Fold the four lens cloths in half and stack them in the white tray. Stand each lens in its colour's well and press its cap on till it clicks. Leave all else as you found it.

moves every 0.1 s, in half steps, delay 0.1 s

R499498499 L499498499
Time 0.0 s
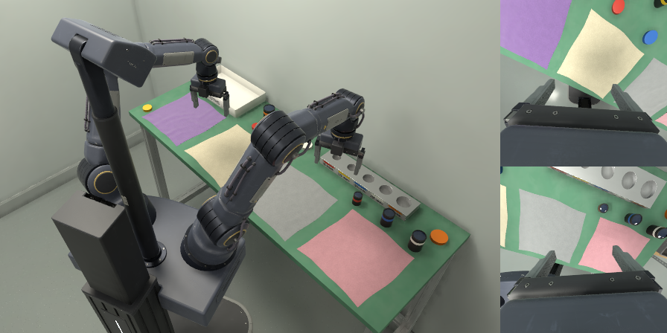C547 R557741473500600500591500459110e509659415 L458746548500600500591500459110e398664502

B500496495
B500485483
L500500497 B499471468
B499458453
R505502493 B498448441
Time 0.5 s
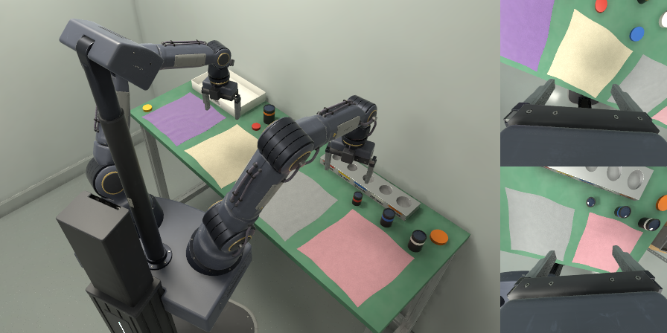C547 R570741456500600500587500452110e517659403 L477746540500600500587500451110e414664499

B497441433
B497438431
B497441433
B497445437
B498456449
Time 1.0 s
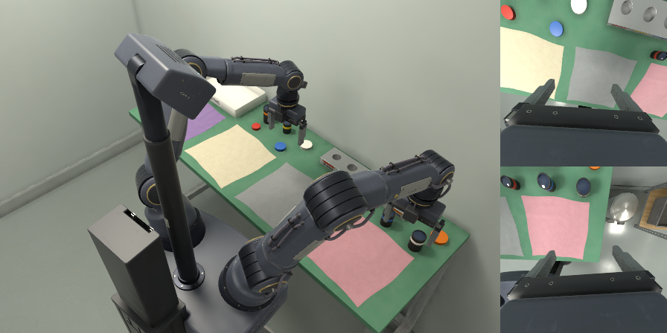C547 R600742403499600500573501432110e535659365 L531746506500600500573500432110e459664483

B499467462
B500481478
hold
hold
hold
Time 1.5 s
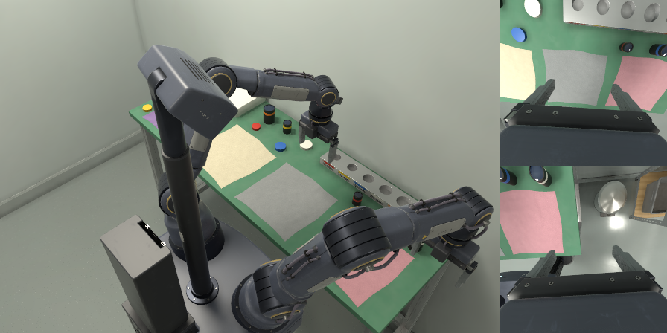C547 R605741387500600500568500426110e538659353 L544746495500600500568500426110e471664476

hold
hold
L499498499
hold
hold
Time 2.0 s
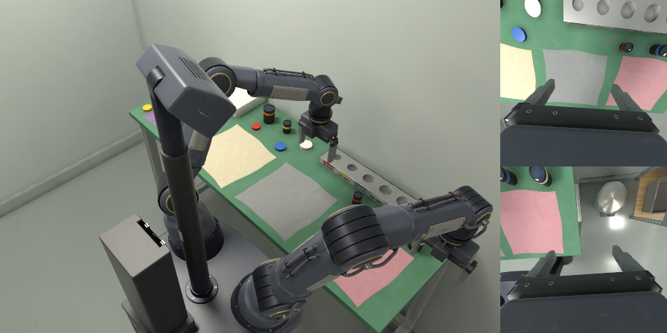C547 R606741387500600500568500426110e539659353 L544746495500600500568500426110e471664476

hold
R496500501500498500460 L497500497500502500460
R494504503500494500460 L497504494500506500460
R494506505500490500460 L500506492500510500460
R493508507500488500460 L502508487500512500500
R491512508500486500460 L501512483500516500500
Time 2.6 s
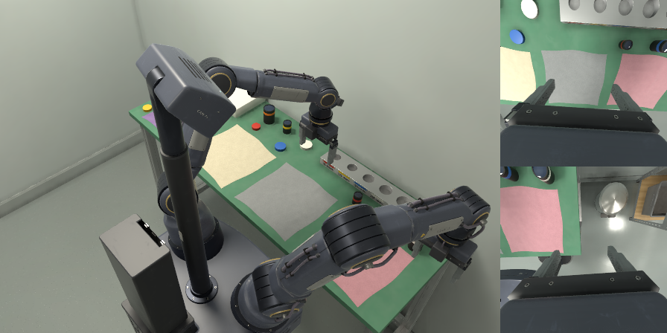C547 R605743388499600500572500431077e539660353 L545747493500600500563500422097e472664476

R490516509500482500469 L501514480500520500460
R488520514500478500500 L504516478500524500463
R488522516501474499500 L506520473500528500500
R485524516501472499500 L506522471500530500500
R483526518500470500500 L506524468499534499500
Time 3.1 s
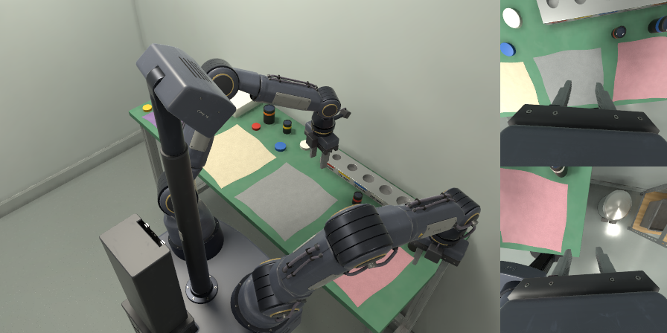C547 R602749391500600500585500448046e540660353 L546752487500600500543500410046e474665476

R483528518500468500500 L506524468499534499500
R485528516500468500500 L506524468500534500500
R485526516500470500500 L506524468501534499500
R483526518500470500500 L506524468500534500500
R483526518501470499500 L507524469500532500500
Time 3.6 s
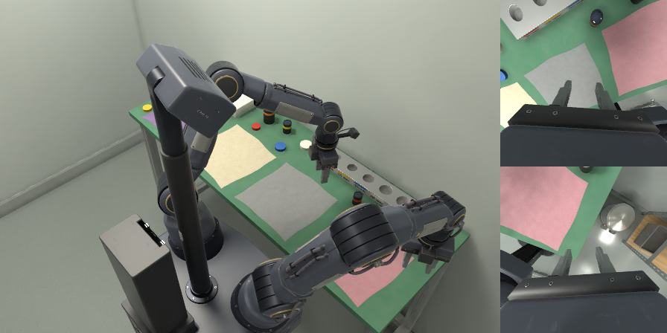C547 R599756396499600500596501471046e543661354 L548759479500600500516500401046e477666476

R486528518501468499500 L507524469500532500500
R485526516500470500500 L506524468499532499500
R483526518500470500500 L506524468499534499500
R483526518500470500500 L506524468500534500500
R485528519499468499500 L506524468500534500500
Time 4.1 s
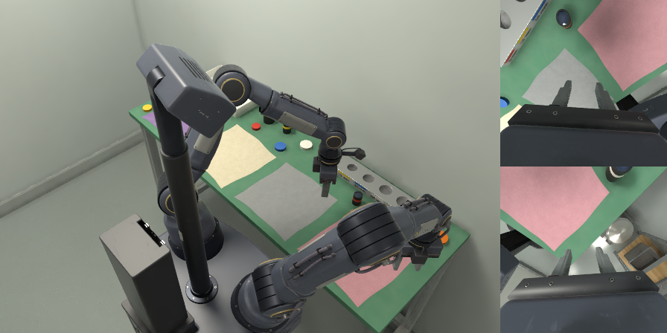C547 R595764401499600500600501503046e547662356 L551766469500600500482500402046e483670476

R486526518500468500500 L507524469500532500500
R483526518501468499500 L506524471500532500500
R485526516501470499500 L507524469499532499500
R483526518500470500500 L506524468499532499500
R485526519500470500500 L506524468500534500500
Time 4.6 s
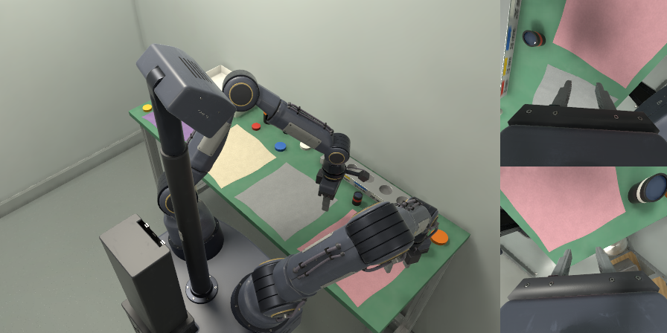C547 R592772405500600500595500531046e552665358 L553773461500600500453500412046e488673476

R483528518500470500500 L506524468501534499500
R485528516500470500500 L506522471501532499500
R485526516500470500500 L504524469500532500500
R488528516501474499500 L506526471500530500500
R488532514501478499500 L506528476500524500500
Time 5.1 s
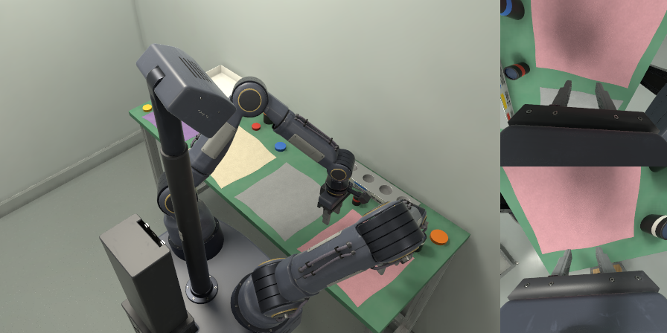C547 R589779410500600500584500554046e557667361 L555779453500600500431500428046e493676474

R490536509500484500500 L502532482499518499500
R493536504500490500500 L499536490499512499500
R496536501 L499538496
R497532500 L499534499
R497524500 L497526500500500500500
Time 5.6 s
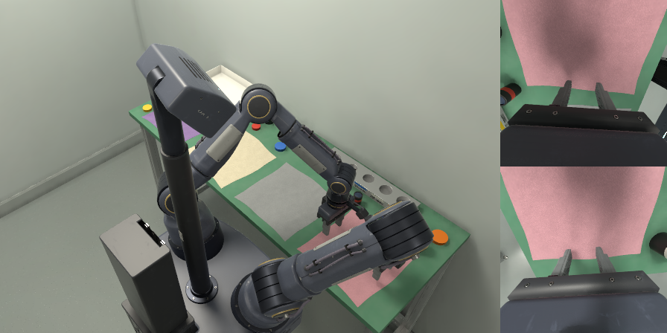C547 R588789411500600500578500563046e563672364 L556789450500600500422500437046e499681473

R496516501 L496518501
R497508500 L496510501
hold
hold
hold
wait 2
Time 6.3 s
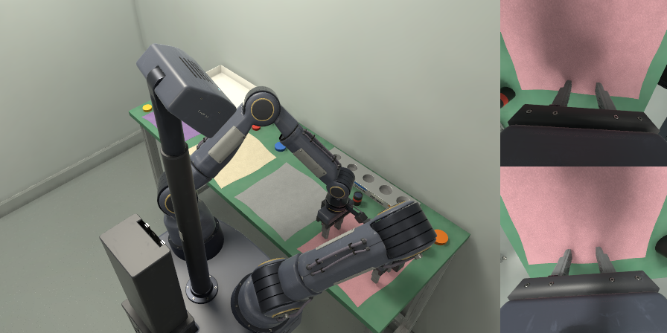C547 R587792411500600500578500563046e565673366 L556792450500600500422500437046e501683473

R496496501 L497498500
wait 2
L497498500
hold
R497500500
R497504500 L497504500
R497508500 L497510500
R497510500 L497512500
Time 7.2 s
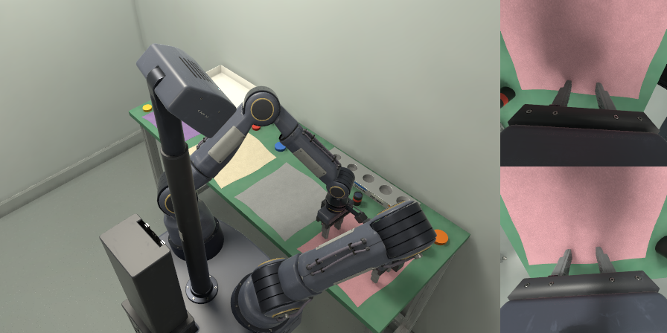C547 R587793411500600500578500563046e566674366 L556793450500600500422500437046e501684473

R497510500 L497510500
R497508500 L497510500
R497508500 L497508500
R497506500 L497506500
hold
R497504500 L497504500
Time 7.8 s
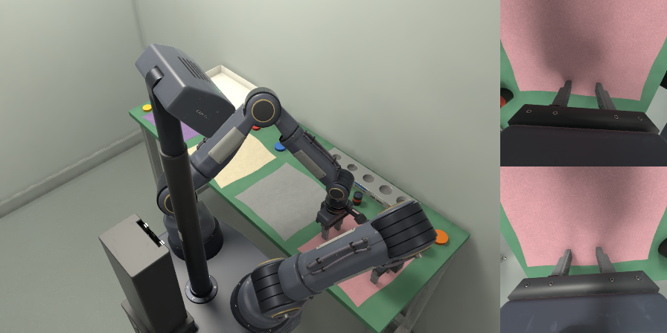C547 R587794411500600500578500563046e566674367 L556794450500600500422500437046e501684473

R497502500
hold
hold
hold
L497502500
hold
hold
L497504500
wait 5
R497504500500500500493 L497504500500500500493
hold
R497502500
R497502500500500500504 L497504500500500500504
hold
hold
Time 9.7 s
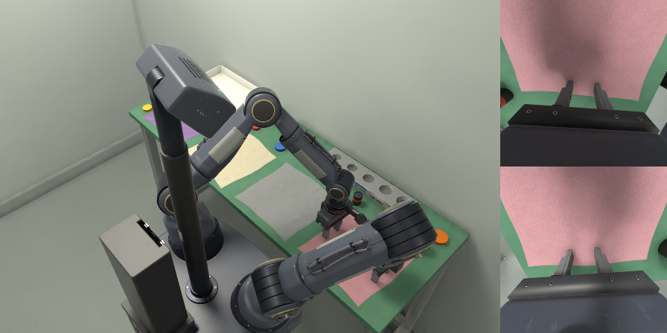C547 R587794411500600500578500563040e566674367 L556794450500600500422500437040e501684473

R497504500500500500496 L497506500500500500495
L497504500
R499502499500500500495
hold
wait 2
R497504500500500500495 L497506500499500499495
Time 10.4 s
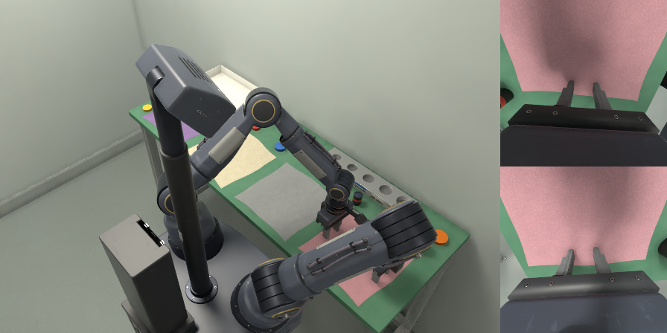C547 R587794411500600500578500563036e566674367 L556794450500600501422500437036e501684473

L497504500
R497502500
hold
R497502500500500500494 L497504500500500500494
hold
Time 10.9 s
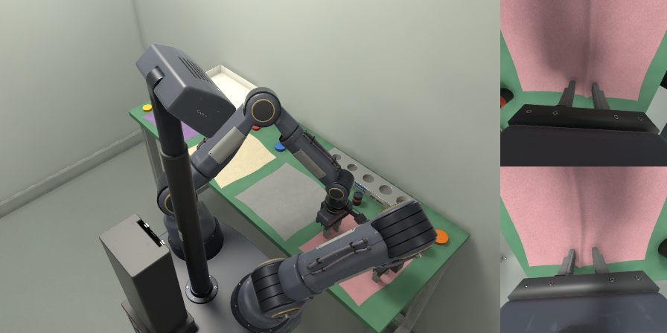C547 R587794412500600500578500563026e566674367 L556794450500600500422500437026e501684473

R497504500
hold
R497502500500500500495 L497504500500500500495
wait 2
R499504499 L497506500
R499504499500500500495 L497504500500500500495
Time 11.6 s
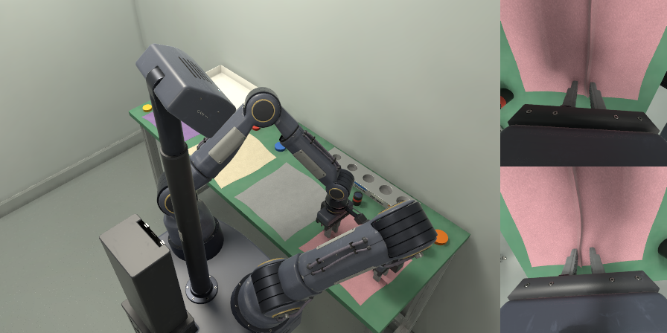C547 R587794412500600500578500563022e566674367 L556794450500600500422500437022e501684473

hold
R497502500
L497506500
R497502500500500500494 L497506500500500500494
L497504500
R499504499
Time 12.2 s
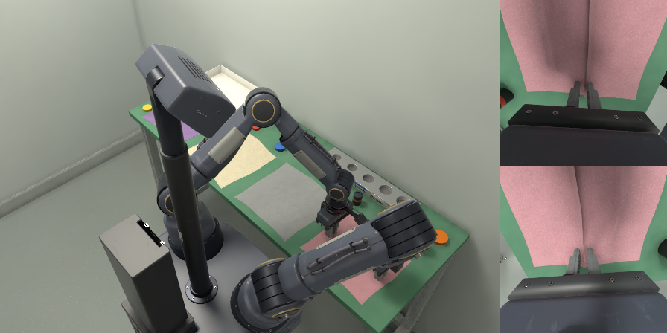C547 R587794412500600500578500563013e566674367 L556794450500600500422500438012e501684473

hold
R499502499500500500497 L496504501500498500497
R499502499500500500497 L496506501500498500505
L499506501500500500509
L499504501
R500504500500500500496 L499504501500500500497
hold
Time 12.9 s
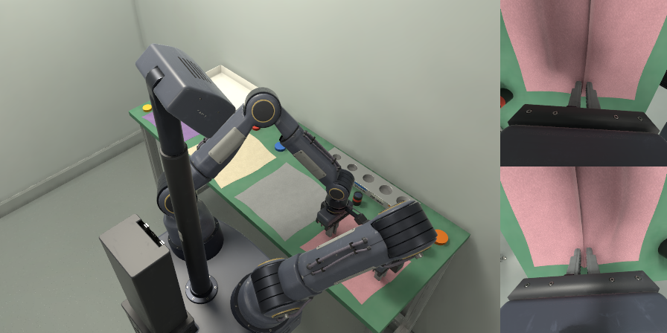C547 R587794411500600500577500563010e566674367 L556794450500600500422500437009e501684473

R499502499500500500504
L499506501500500500504
R497498500 L499498501500500500514
hold
L499500501500500500505
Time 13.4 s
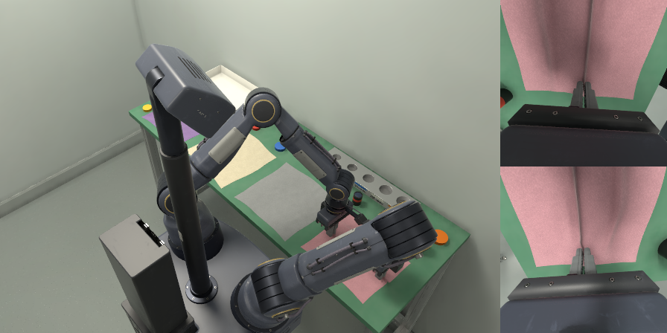C547 R587794412499600500577500563003e566674367 L556794450499600500422500437002e501684473

hold
hold
R499500501500500500495 L497500500501500499491
L497500500501500499495
hold
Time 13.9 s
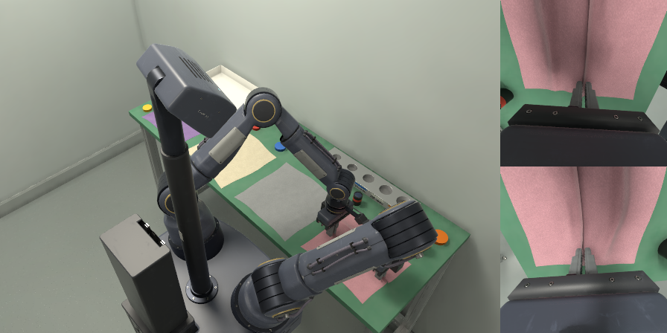C547 R587794412499600500577501563005e566674367 L556794450500600501422500437005e501684473

hold
hold
L497500500499500499495
hold
hold
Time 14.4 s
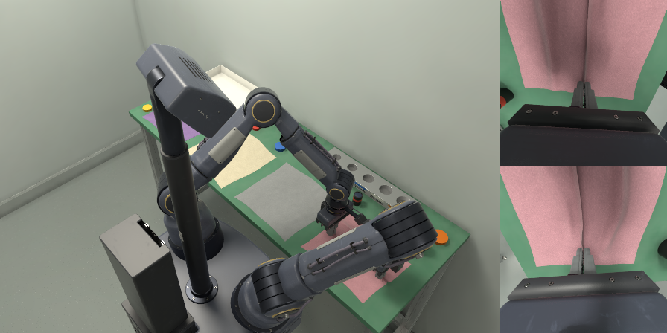C547 R587794412499600500577500563002e566674367 L556794450500600501422500437002e501684473

hold
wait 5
R499494499 L497494500
R499488499 L497488500
R497478500 L499478499
R497470500 L499472499
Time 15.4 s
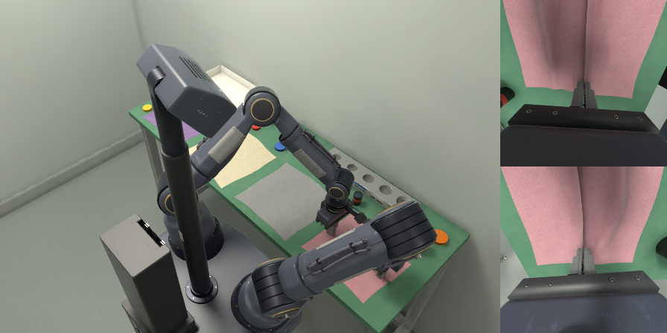C547 R587792412499600500577500563002e565673366 L556792450500600500422500437002e500683473

R497462500 L497464500
R497458500 L497458503
R497454500 L499452501499500501500
R497454500 L497452500
R497452500 L497452500
